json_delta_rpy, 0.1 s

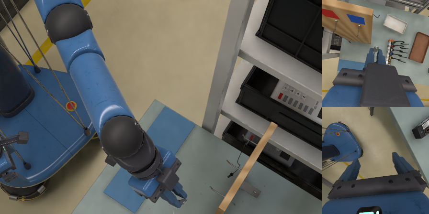R 403 -196 131, 17 13 -98, 94 -31 12, 94. L 801 -13 389, 54 9 -84, 17 -99 0, 12. Base. Camera 925 -197 1410, -26 28 -92, 73 68 0

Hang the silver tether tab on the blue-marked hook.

{"left": {"position": {"x": 0.6, "y": 2.4, "z": -0.8}, "rotation": {"roll": 0.0, "pitch": -0.3, "yaw": 0.0}, "grip": 0.00}}
